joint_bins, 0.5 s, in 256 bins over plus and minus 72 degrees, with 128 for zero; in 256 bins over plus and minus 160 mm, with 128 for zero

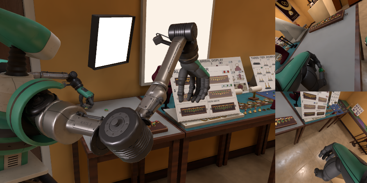R joints 126 85 -78 99 -88 102 -166, 420 -442 338, -19 0 -98, 98 0 -19, 36, tips 15 21 124, 21 72 125, 4 72 125, -12 73 122, -27 75 109. L joints 82 63 -84 67 127 -65 -78, 557 364 19, 2 -6 -100, -37 93 -7, 5, tips 17 -32 106, 18 -60 108, 6 -44 66, -9 -40 59, -21 -40 54. Torso joints 220. Base. Camera -219 -862 600, 67 67 -31, 71 -70 2

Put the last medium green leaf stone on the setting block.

128 128 128 128 128 128 128 96 128 128 128 128 128 128 128 128 128 128 128 128 128 128 128 139 135 109 182 71 173 231 0 128 127 127 129 130 127 128 127 126 127 126 126 127 126 126 128 128 128 128
